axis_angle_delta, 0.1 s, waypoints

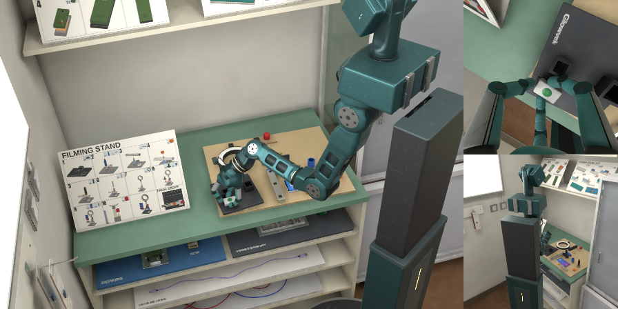R 518 117 53, 15 17 -97, -52 -82 -23, 29, tips 0 -20 151, 20 11 152, -23 13 152. Base. Camera -513 991 1375, 58 -51 -64, -71 -70 -7

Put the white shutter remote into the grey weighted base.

position: -0.4 0.4 0.0; rotation: -0.39 -0.53 0.75 3.6; gripper: 1.4; thumb: 0.0 0.0 0.0; index: -0.5 -0.3 -0.2; middle: 0.7 -0.4 -0.2
base: 0.0 0.0 0.0
